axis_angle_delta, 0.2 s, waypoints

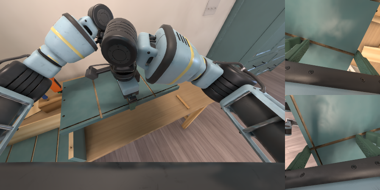R 428 63 276, 17 9 -98, 88 43 19, 110. L 559 129 278, -18 -7 -98, 88 44 -19, 110. Base. Head 0 50. Camera 184 0 563, 64 0 -77, 0 -100 0

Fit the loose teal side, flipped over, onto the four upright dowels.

right position: 1.3 0.5 1.1; rotation: 0.51 -0.86 -0.05 3.8; gripper: 10.9
left position: -1.3 -1.1 0.8; rotation: -0.52 0.81 -0.29 4.0
base: 0.0 0.2 1.0
